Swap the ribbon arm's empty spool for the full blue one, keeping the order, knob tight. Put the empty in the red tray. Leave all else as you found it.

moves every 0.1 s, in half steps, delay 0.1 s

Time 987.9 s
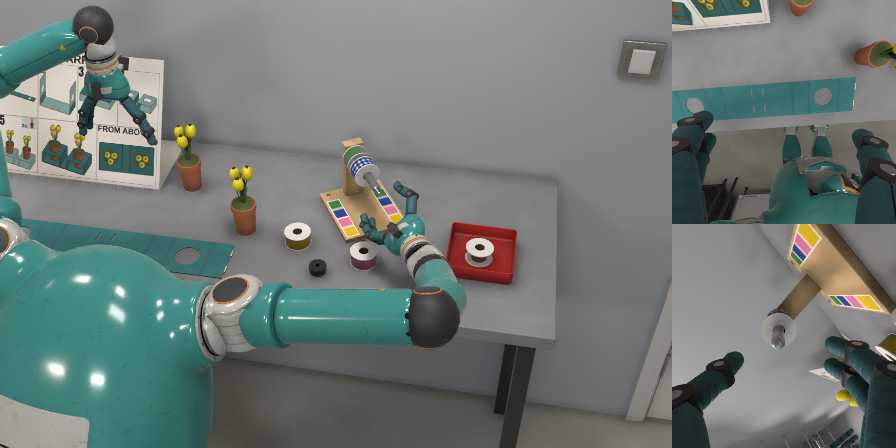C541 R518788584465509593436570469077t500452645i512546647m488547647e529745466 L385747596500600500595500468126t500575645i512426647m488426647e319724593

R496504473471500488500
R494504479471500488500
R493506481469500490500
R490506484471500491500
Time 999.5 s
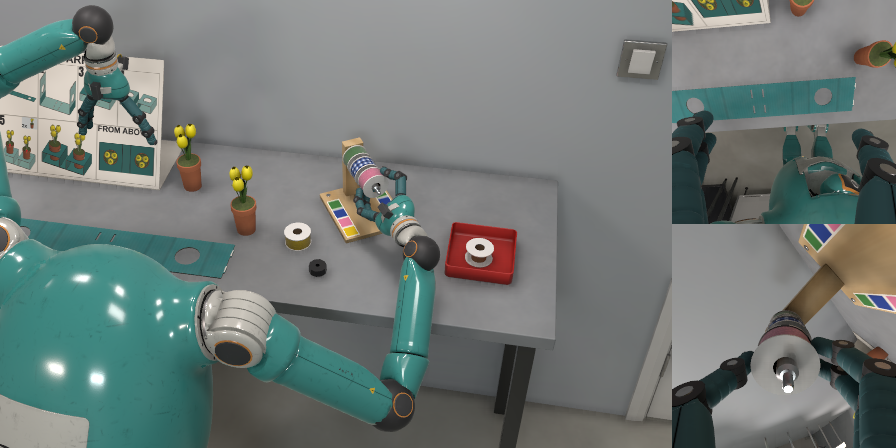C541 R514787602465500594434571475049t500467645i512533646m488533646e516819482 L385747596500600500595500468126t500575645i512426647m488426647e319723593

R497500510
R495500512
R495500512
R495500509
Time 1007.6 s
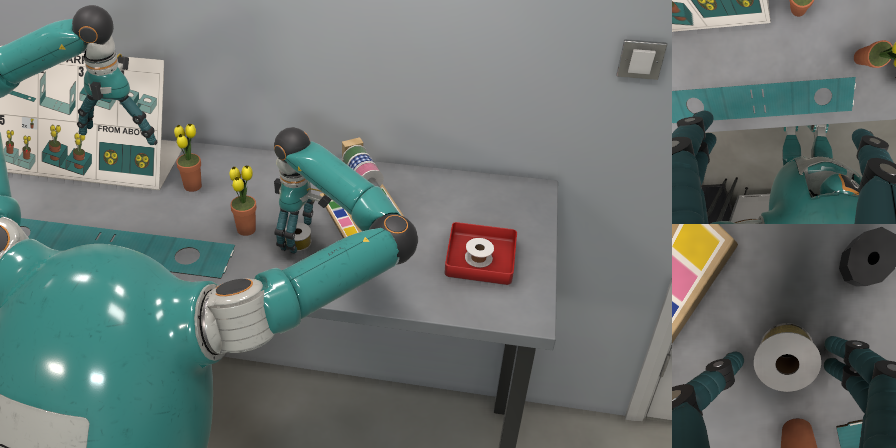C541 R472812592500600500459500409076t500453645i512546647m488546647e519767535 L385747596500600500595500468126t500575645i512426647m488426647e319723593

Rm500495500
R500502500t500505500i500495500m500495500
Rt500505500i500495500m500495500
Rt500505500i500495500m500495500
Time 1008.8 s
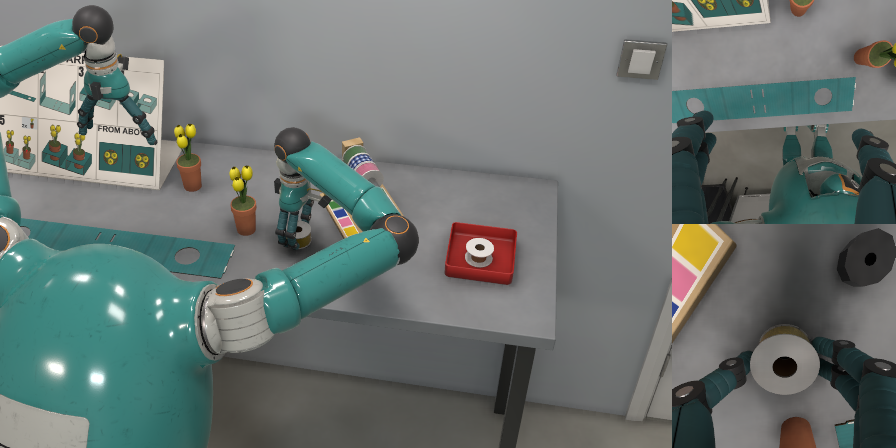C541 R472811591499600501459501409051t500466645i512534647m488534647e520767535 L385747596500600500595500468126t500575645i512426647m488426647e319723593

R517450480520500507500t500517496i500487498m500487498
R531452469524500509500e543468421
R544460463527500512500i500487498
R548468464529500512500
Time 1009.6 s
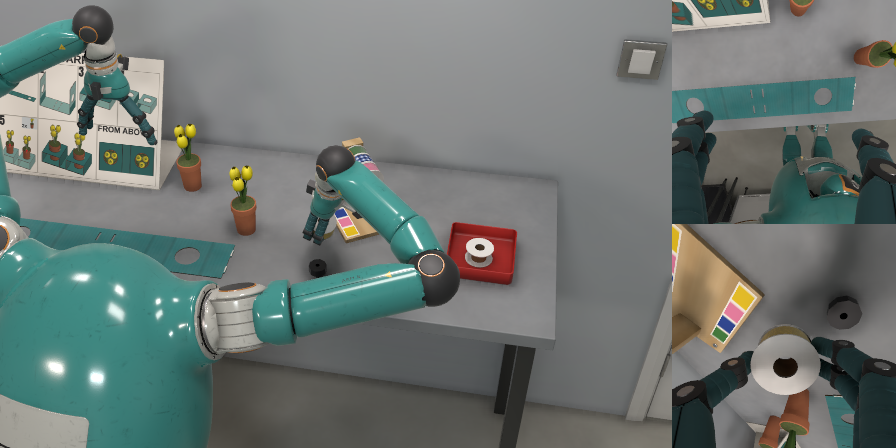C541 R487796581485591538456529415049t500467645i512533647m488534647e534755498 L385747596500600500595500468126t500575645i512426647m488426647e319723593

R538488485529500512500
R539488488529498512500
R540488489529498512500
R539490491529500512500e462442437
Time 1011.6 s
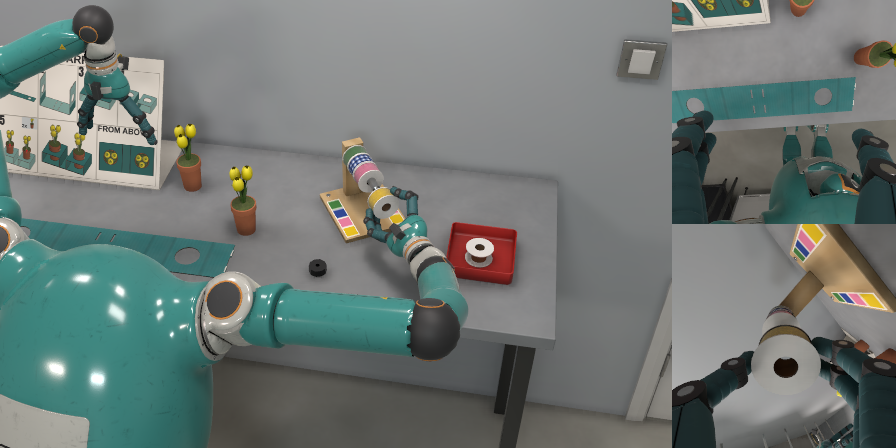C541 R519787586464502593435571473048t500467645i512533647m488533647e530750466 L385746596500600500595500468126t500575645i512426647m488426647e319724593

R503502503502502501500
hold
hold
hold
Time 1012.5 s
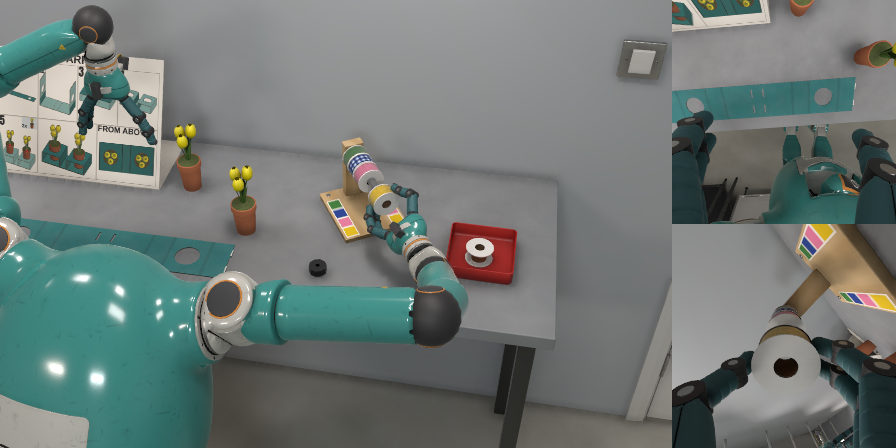C541 R519787587465500594434571475048t500467645i512533647m488533647e531747470 L385747596500600500595500468126t500575645i512426647m488426647e319723593

R496500507
R495500509
R497500510
R497500510
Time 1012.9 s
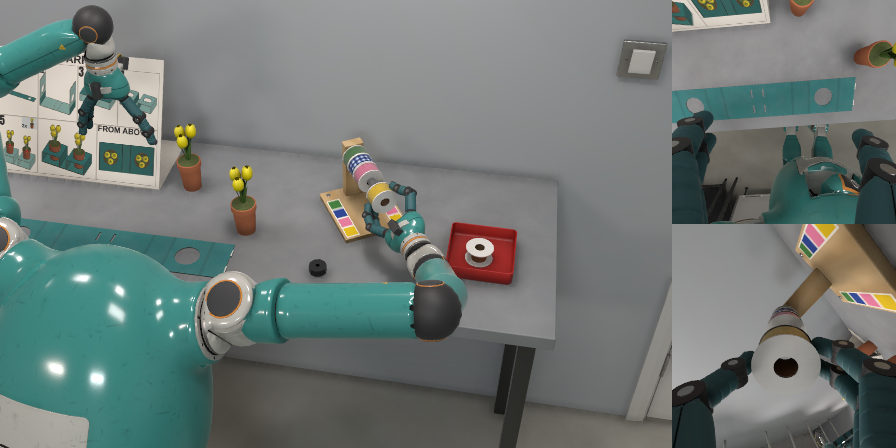C541 R518787589465500594434571475048t500467645i512533647m488533647e531746473 L385747596500600500595500468126t500575645i512426647m488426647e319723593

R497500510
R497500510
R497500510
R495500512e502502510
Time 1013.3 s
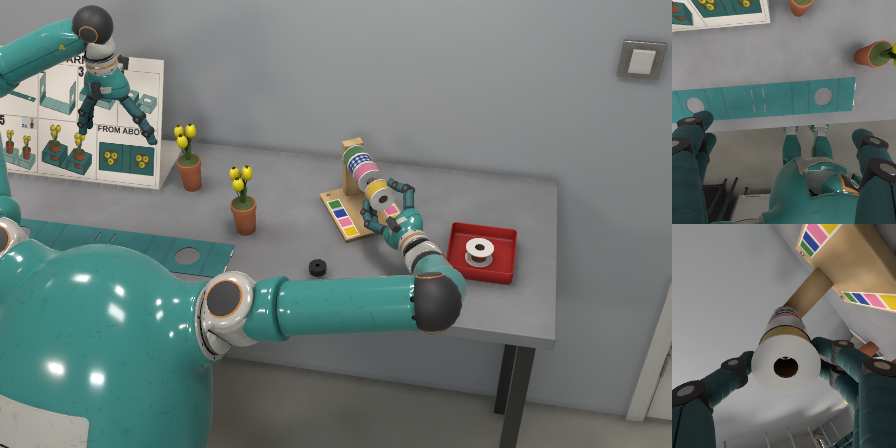C541 R517787591465500594434571475048t500467645i512533647m488533647e531745476 L385747596500600500595500468126t500575645i512426647m488426647e319723593

R495500512
R497502510
R495498509
R497500510
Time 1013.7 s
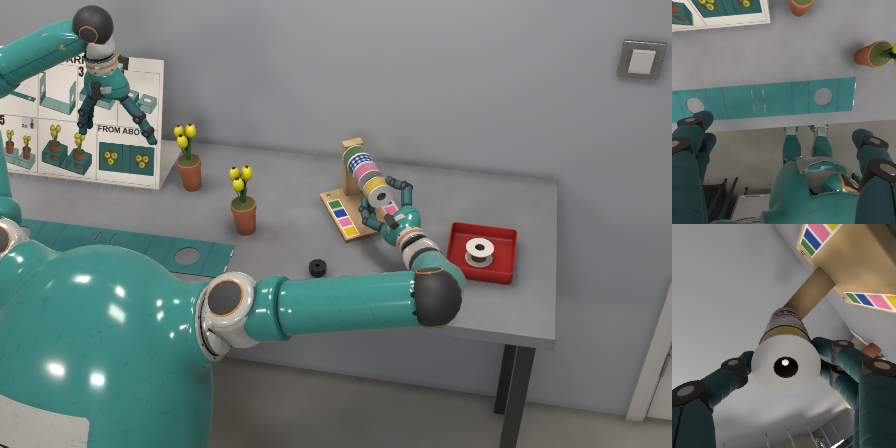C541 R516787594465500594434571475048t500467645i512533647m488533647e532745478 L385747596500600500595500468126t500575645i512426647m488426647e319724593

R495500512e504502508
R497500510
R498502509
R497498510
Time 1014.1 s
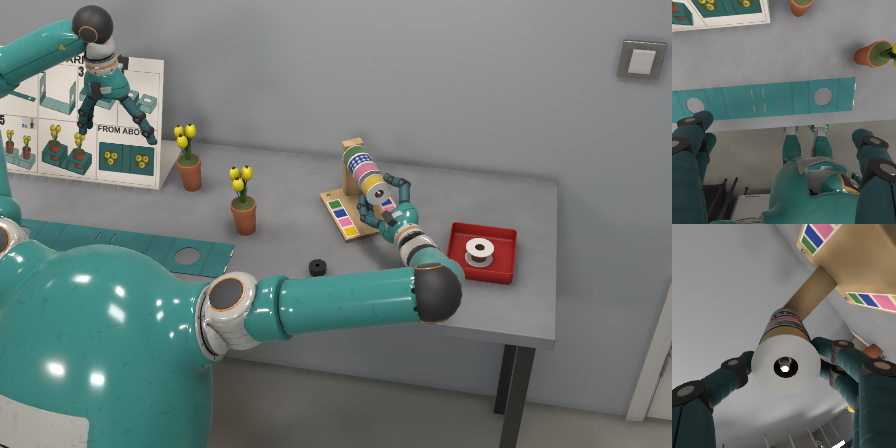C541 R515788596465500594434571475048t500467645i512533647m488533647e532745480 L385747596500600500595500468126t500575645i512426647m488426647e319724593

R495500509
R494500510e503504505
R495498512
R497500510
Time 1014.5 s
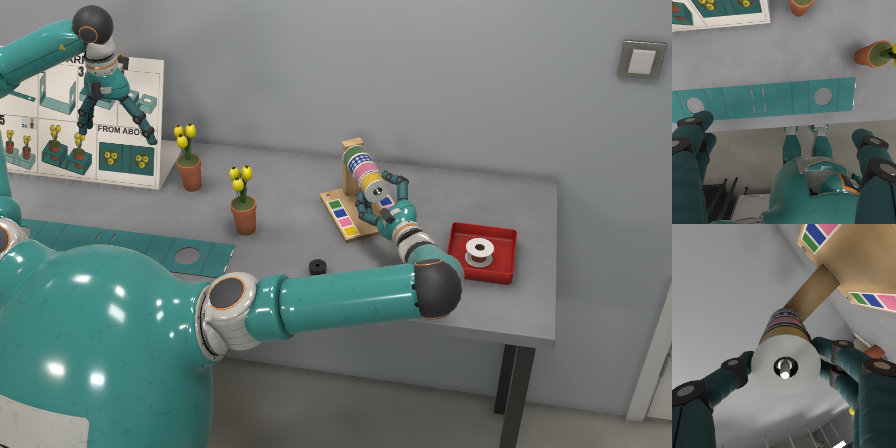C541 R514787598465500594434571475048t500467645i512533647m488533647e532745482 L385747596500600500595500468126t500575645i512426647m488426647e319723593

R497498510
hold
R500500500
hold
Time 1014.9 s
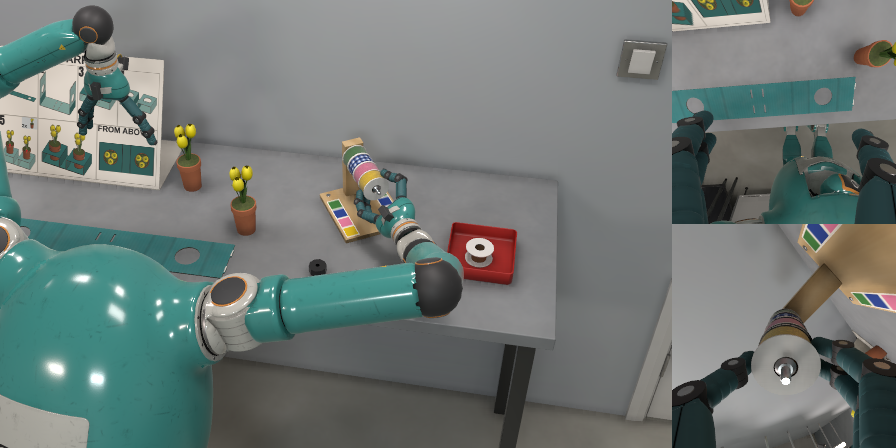C541 R514787600465500594434571475048t500467645i512533647m488533647e532745484 L385747596500600500595500468126t500575645i512426647m488426647e319723593

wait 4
Rt500511498i500491499m500491499
Rt500503500i500497500m500497500
Rt500499500i500501500m500501500
Rt500498500i500502500m500502500
Rt500497500i500503500m500503500
Rt500495500i500504500m500504500
Rt500488500i500512500m500512500
Rt500490500i500510500m500509500
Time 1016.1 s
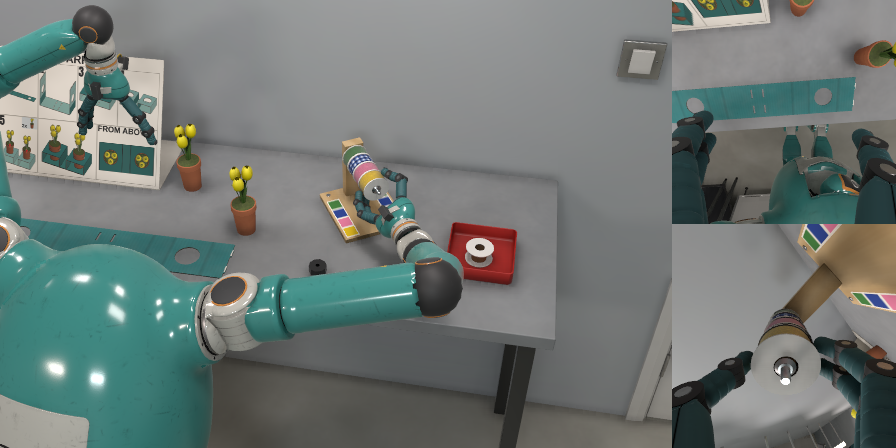C541 R514787600465500594434571475056t500463646i512536647m488537647e532745484 L385747596500600500595500468126t500575645i512426647m488426647e319723593

Ri500507500
hold
hold
hold
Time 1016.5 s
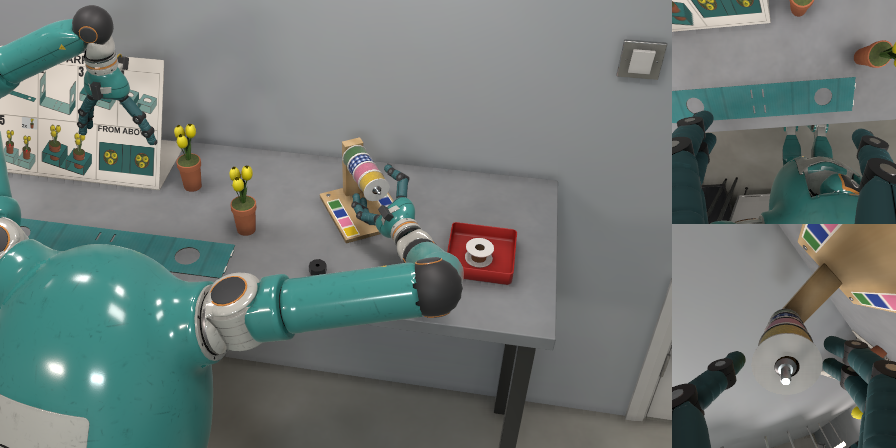C541 R514787600465500594434571475074t500454646i512546647m488545647e532745484 L385747596500600500595500468126t500575645i512426647m488426647e319723593

hold
R505502488
R509502474
R511500468
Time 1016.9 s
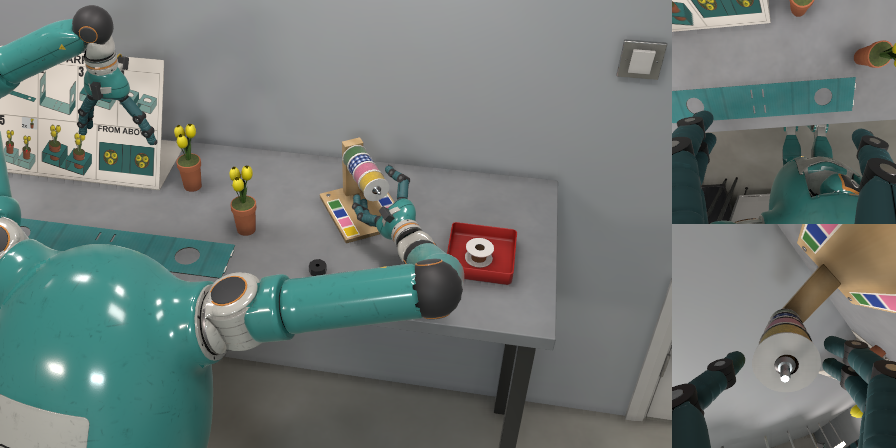C541 R514788598465500594434571475074t500454646i512546647m488545647e532745483 L385747596500600500595500468126t500575645i512426647m488426647e319723593

R513500469
R512500471
R509502468498500499500
R501500459489498491500
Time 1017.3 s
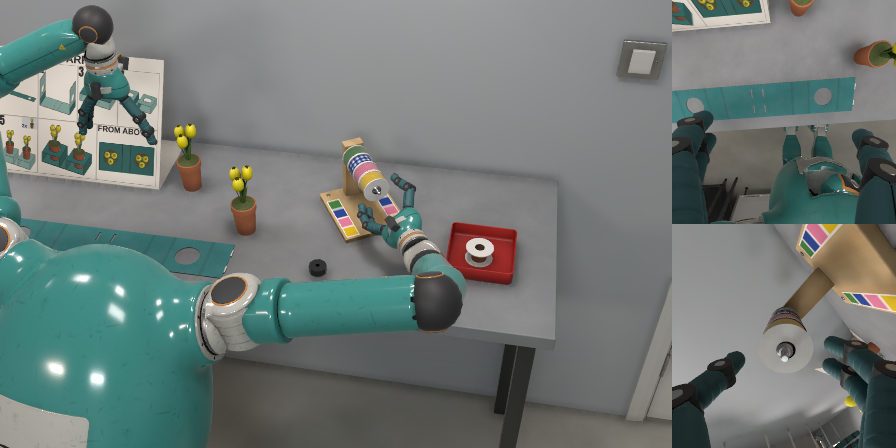C541 R517788591465500594434571475074t500454646i512546647m488545647e532745476 L385747596500600500595500468126t500575645i512426647m488426647e319723593

R491500451480498483500
R484500453475498479500
R486500460474496478500
R487500468475494479500
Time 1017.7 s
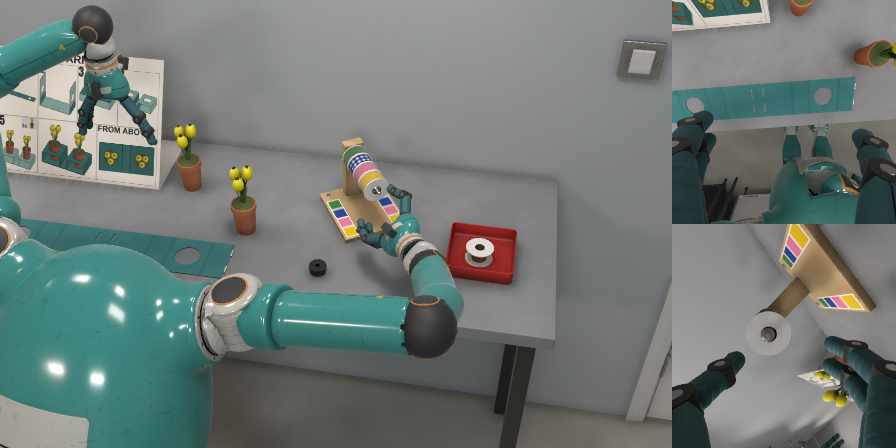C541 R515788581465518592443574464074t500454646i512546647m488545647e528745463 L385746596500600500595500468126t500575645i512426647m488426647e319723593

R486502473475492479500
R482504477475492479500
R480504481474492481500
R480504483474492481500
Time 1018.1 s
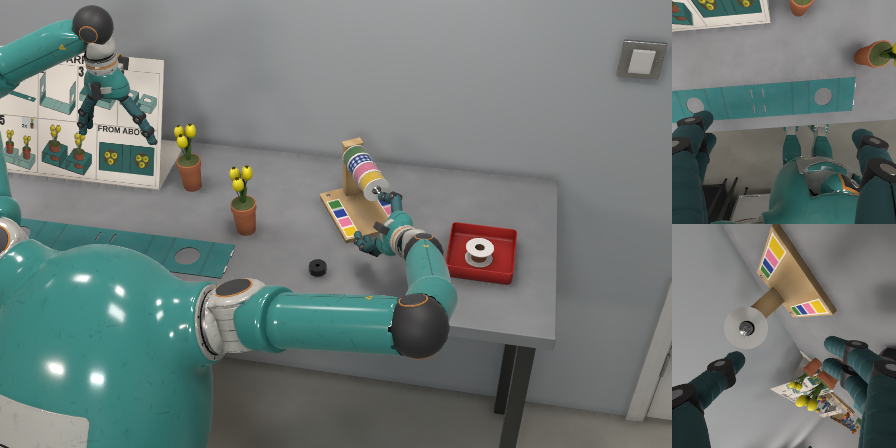C541 R512789575465540585457574448074t500454646i512546647m488545647e524738457 L385747596500600500595500468126t500575645i512426647m488426647e319723593

R479506485474492481500
R476508488474492481500
R472508490474490481500
R471506491474492481500
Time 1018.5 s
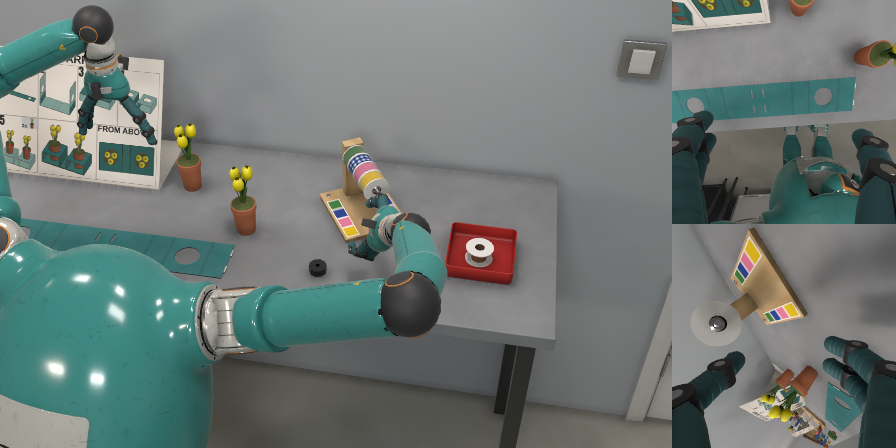C541 R507791572467560573471567432074t500454646i512546647m488545647e521729460 L385747596500600500595500468126t500575645i512426647m488426647e319723593

R470506493474492481500
R468510494474492481500
R469512497474492481500
R470510498474492481500
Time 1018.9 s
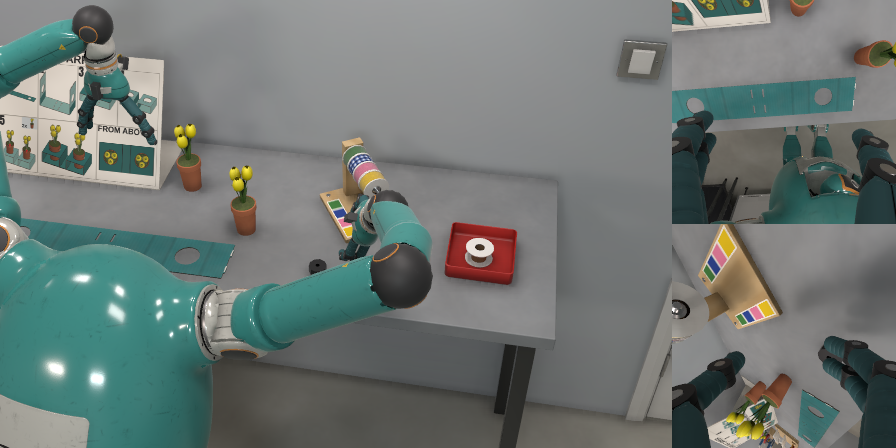C541 R500794570473577557485555418074t500454646i512546647m488545647e518721466 L385747596500600500595500468126t500575645i512426647m488426647e319723593

R473510498474492481500
R470510498474492481500e486476551
R469512497476492482500e485478552
R469514497476492482500e481478557
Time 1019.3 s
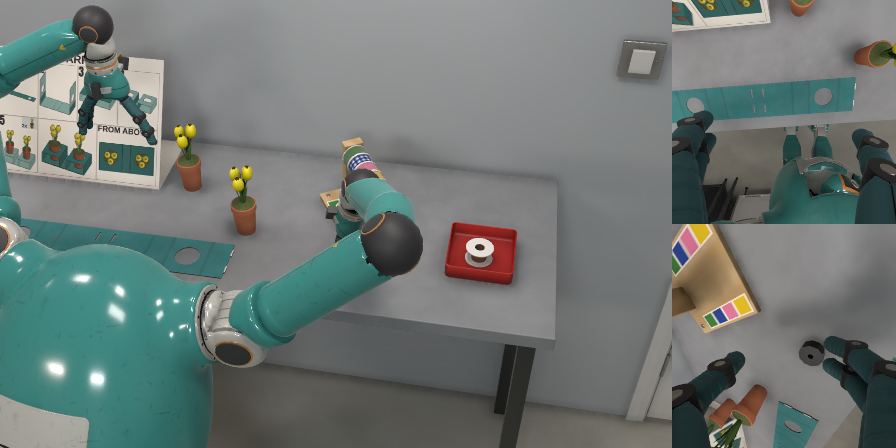C541 R494797569483590539497539408074t500454646i512546647m488545647e515715477 L385747596500600500595500468126t500575645i512426647m488426647e319723593

R470516498473494483500e476476563
R470522498472496487500e472480571
R470528498471498488500e470484577
R469534500471500488500e470492582
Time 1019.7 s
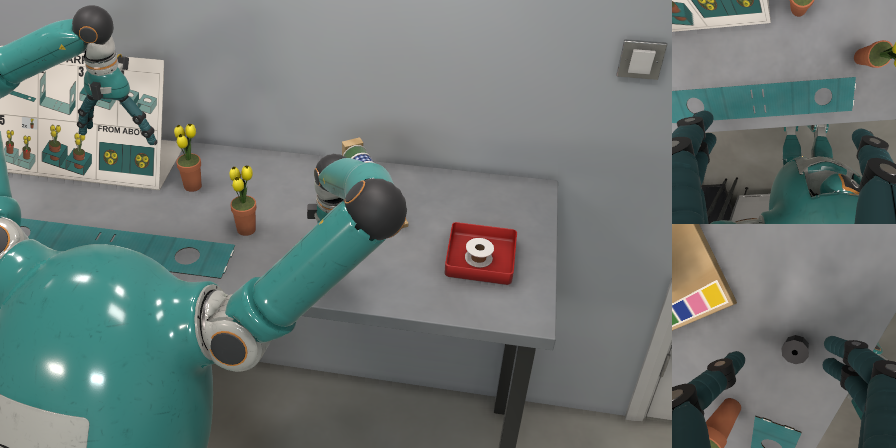C541 R488801568493598519504519402074t500454646i512546647m488545647e510710491 L385746596500600500595500468126t500575645i512426647m488426647e319723593

R469538500472500490500e483510577
R479532500481500495500e498520553
R493524499491500498500e505520528
R500518500496500499500e507514516
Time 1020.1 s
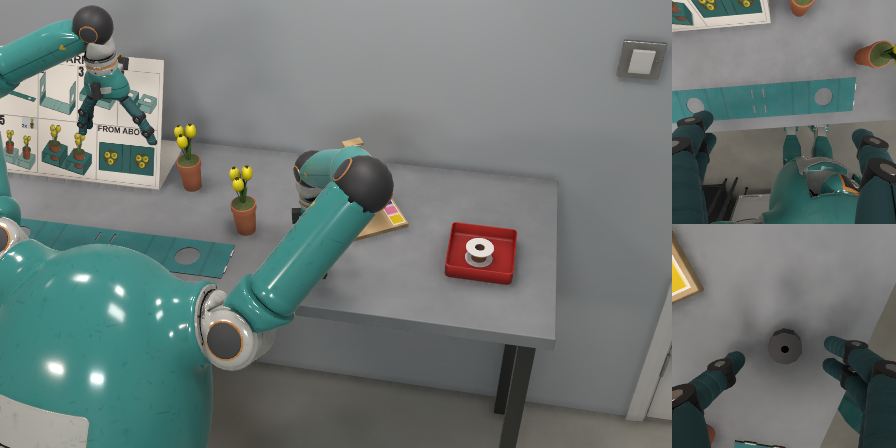C541 R483808568499600502505502400074t500454646i512546647m488545647e506711506 L385747596500600500595500468126t500575645i512426647m488426647e319723593

R500518500e507514514
R499518502498500499500e508514509
R500518500
hold
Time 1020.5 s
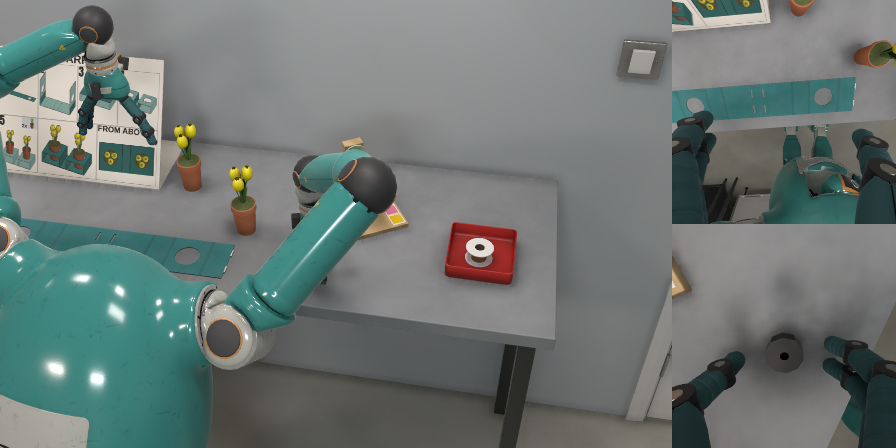C541 R482812568500600499505499400074t500454646i512546647m488545647e507714509 L385747596500600500595500468126t500575645i512426647m488426647e319723593

R500502500
hold
hold
R500504500t500504500i500497500m500496500e508508499
R498506499t500505500i500496500m500495500
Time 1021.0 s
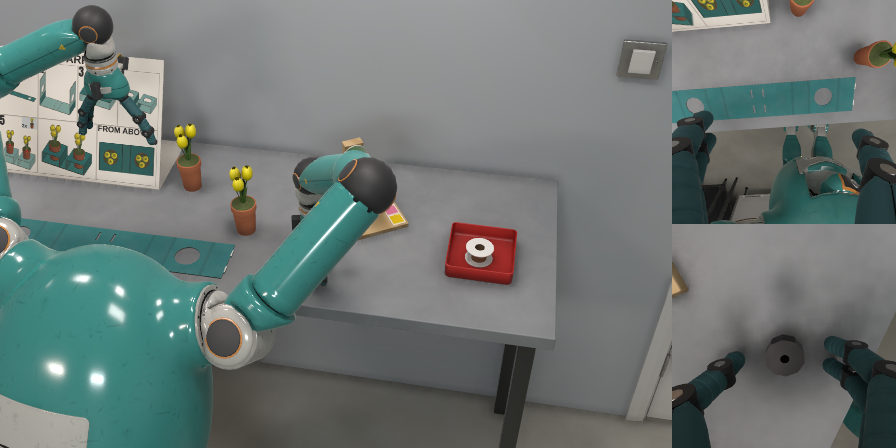C541 R483813568500600500505500400074t500454646i512546647m488545647e507715510 L385747596500600500595500468126t500575645i512426647m488426647e319723593

Rt500505500
Rt500505500i500496500m500495500
Rt500505500i500495500m500495500
Rt500505500m500495500
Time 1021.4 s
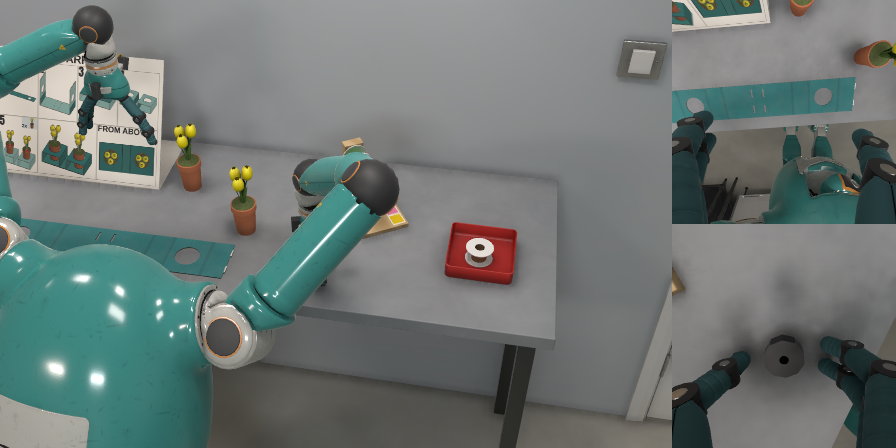C541 R482814568500600500505500400064t500460646i512541647m488540647e508716510 L385747596500600500595500468126t500575645i512426647m488426647e319723593

Rt500505500i500495500m500495500
Rt500505500i500495500m500495500
Rt500505500i500495500m500495500
Rt500505500i500495500m500495500
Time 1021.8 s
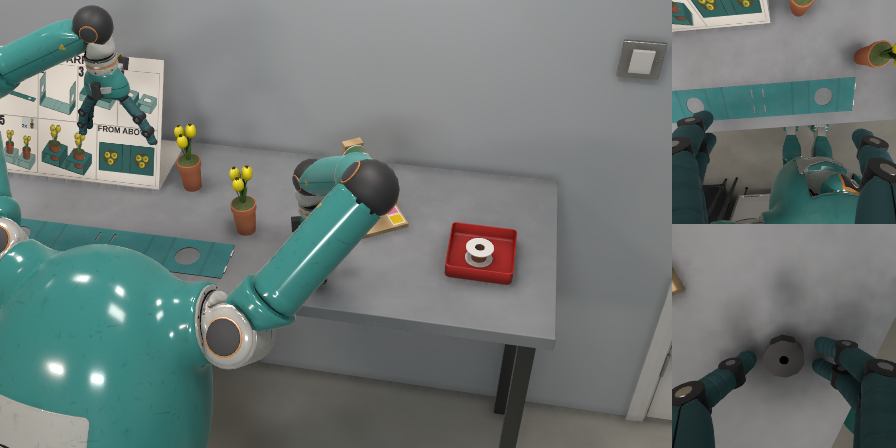C541 R482814568500600500505500400054t500465646i512537647m488535647e508716510 L385747596500600500595500468126t500575645i512426647m488426647e319723593

Rt500505500i500494500m500495500
Rt500505500i500494500m500494500
Rt500505500i500494500m500494500
Rt500505500i500494500m500494500
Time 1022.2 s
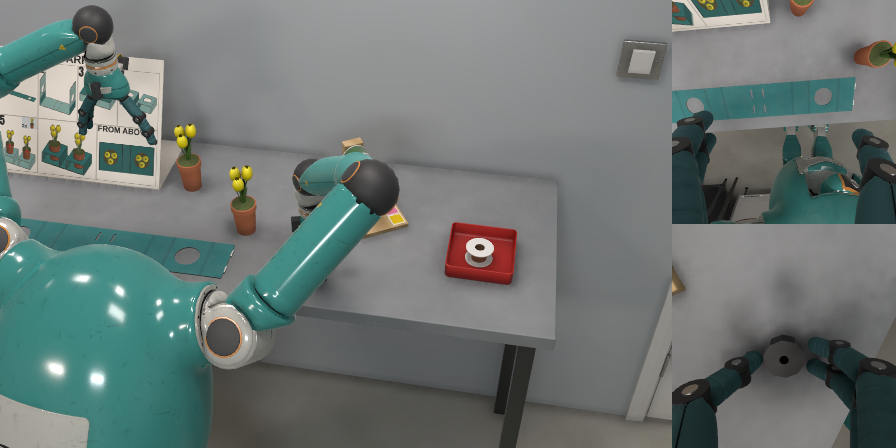C541 R482814568500600500505500400040t500471646i512530647m488528647e508716510 L385747596500600500595500468126t500575645i512426647m488426647e319723593

Rt500505500i500494500m500494500
Rt500505500i500494500m500494500
Rt500502500i500493500m500494500
Rt500502499i500497499m500498499
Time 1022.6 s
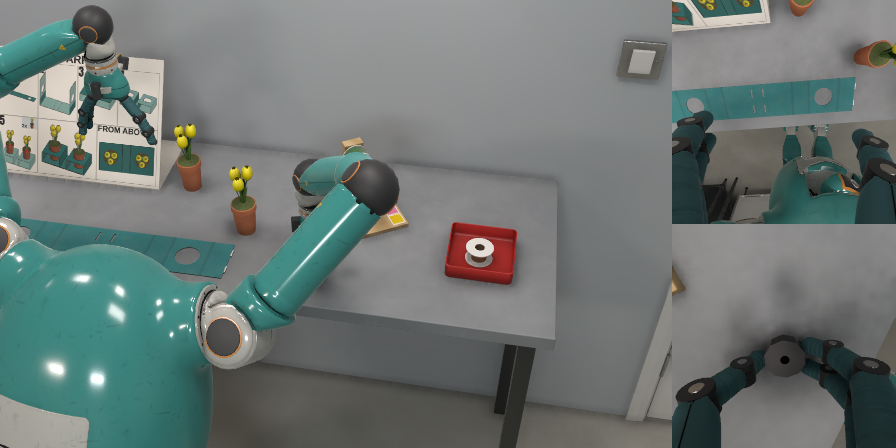C541 R482814568500600500505500400030t500475646i512524648m488522647e508716510 L385747596500600500595500468126t500575645i512426647m488426647e319723593

Rt500511496i500491497m500492497
Rt500521492i500485494m500487495
Rt500525490i500481493m500483494
hold
R500496500i500481493m500483494e508506496
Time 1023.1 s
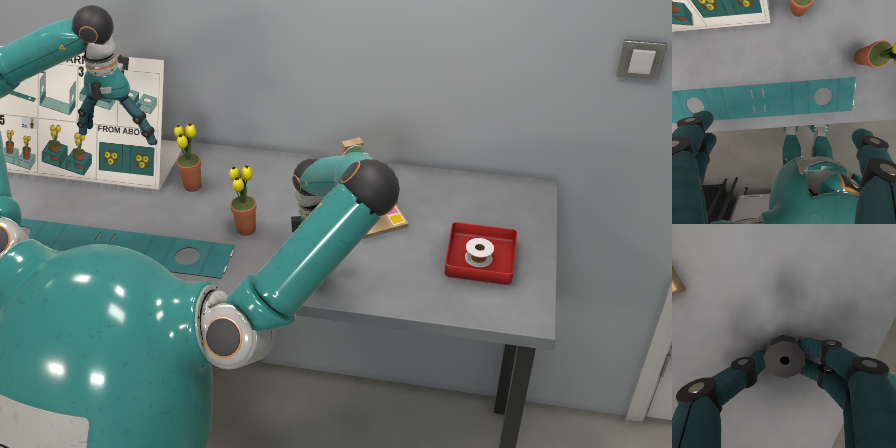C541 R482814568500600500505500400027t500477645i512523647m488521646e508716510 L385747596500600500595500468126t500575645i512426647m488426647e319723593

R500482500503500503500
R503468500507500504500e527512468
R510456501516500506500
R518452500522500508500
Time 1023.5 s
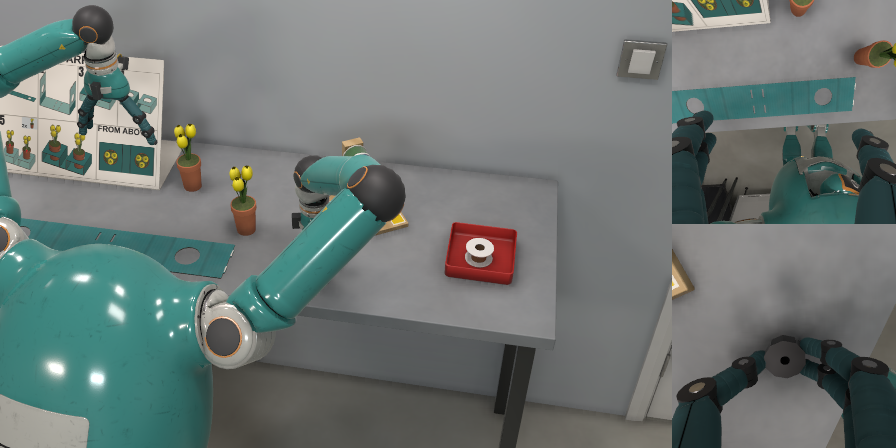C541 R482810568499600502505502400027t500478645i512523647m488520646e511717506 L385747596500600500595500468126t500575645i512426647m488426647e319723593

R527456502525500511500
R533464504528500510500
R536474504529500512500
R536480504529500512500
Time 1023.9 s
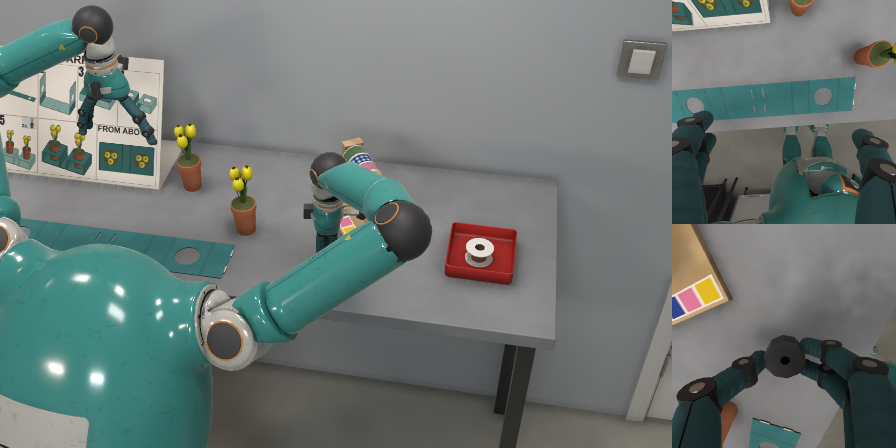C541 R488801569492597521504522402027t500478645i512523647m488520646e521724490 L385747596500600500595500468126t500575645i512426647m488426647e319723593

R533482504528500510500
R530484504528500510500
R529486506528500510500
R530488504528502510500
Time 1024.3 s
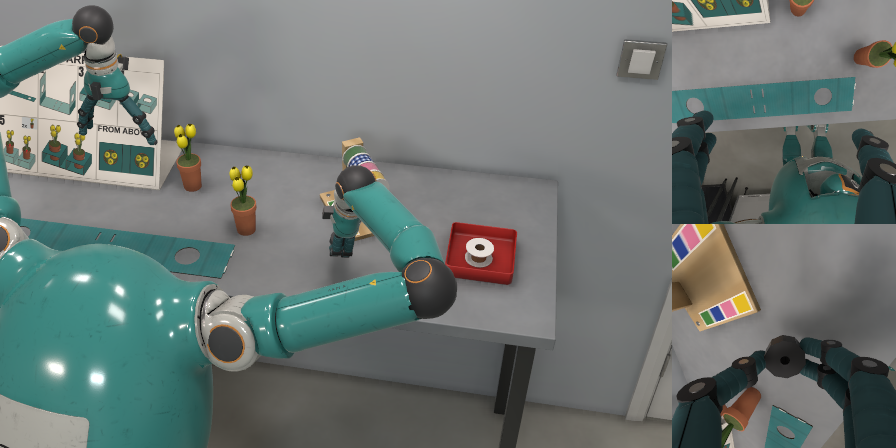C541 R495796570484589542501543410027t500478645i512523647m488520646e530741475 L385747596500600500595500468126t500575645i512426647m488426647e319723593

R530490504528502510500
R530490504529500512500
R529490506531500510500
R529492506529500509500e494566461
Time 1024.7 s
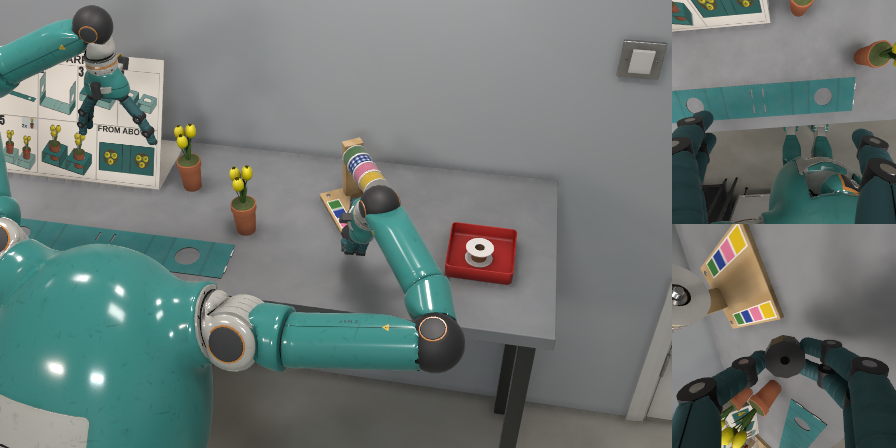C541 R501793572477577560496561421027t500478645i512523647m488520646e532761465 L385747596500600500595500468126t500575645i512426647m488426647e319723593

R528492507528500510500
R528492510528500510500
R528492510529500512500
R526496509529500512500
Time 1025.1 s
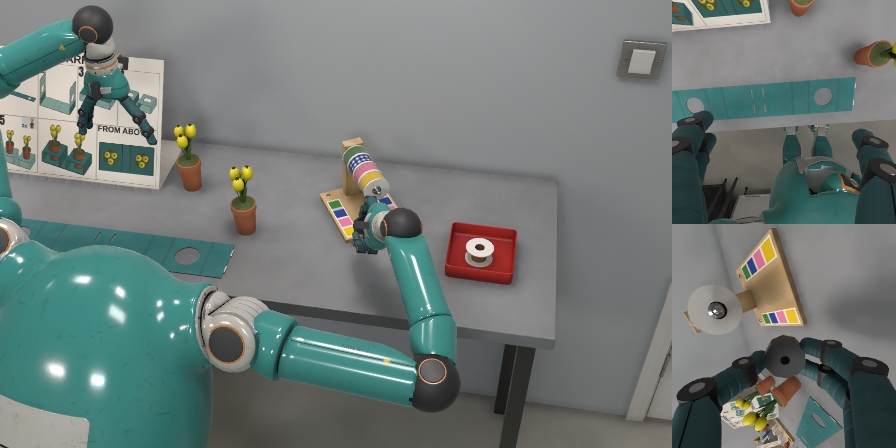C541 R507791574472560575491576436027t500478645i512523647m488520646e531775458 L385746596500600500595500468126t500575645i512426647m488426647e320724593

R522496511529500512500
R521496515528500510500
R521496518528500510500
R520496519529500512500
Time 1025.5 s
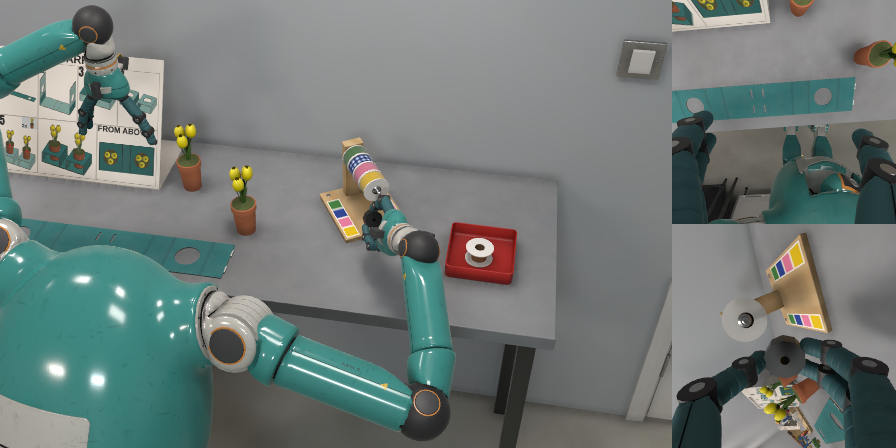C541 R512790576468542585485586452027t500478645i512523647m488520646e527789455 L385746596500600500595500468126t500575645i512426647m488426647e320724593

R516496521529500512500
R514496524529502512500
R514498530528502510500
R513498534526500509500
